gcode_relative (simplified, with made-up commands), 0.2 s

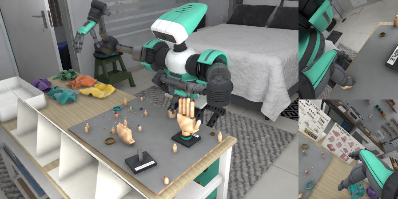R 461 -302 1192, 0 -1 -100, 100 0 0, 96, tips 15 -12 123, 21 106 124, 4 106 125, -13 107 122, -28 104 102. L 224 117 872, 0 0 -100, 91 -41 0, 66, tips 15 -6 124, 24 -87 126, 6 -87 125, -10 -40 66, -22 -39 59. Base. Camera 1127 875 1512, -60 -67 -44, -72 69 -6

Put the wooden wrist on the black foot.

T2 G91 G1 X0.2 Y-1.0 Z12.1 A0.0 B0.0 C2.0 S66.4
